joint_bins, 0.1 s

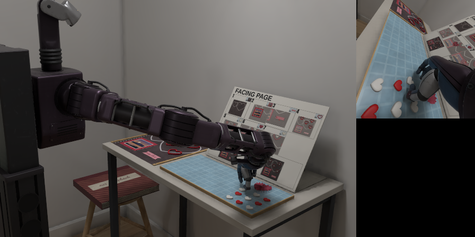R joints 73 78 -92 64 136 -63 -85, 441 -463 26, 1 2 -100, 59 81 2, 18, tips 14 18 91, 14 61 92, 6 37 63, -8 34 56, -18 33 50. Torso joints 598. Base. Camera -481 -1122 564, 67 69 -27, 72 -69 1

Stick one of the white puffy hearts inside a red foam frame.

127 127 129 126 129 125 125 56 128 128 128 128 128 128 128 128 128 128 128 128 128 128 128 128 128 128 128
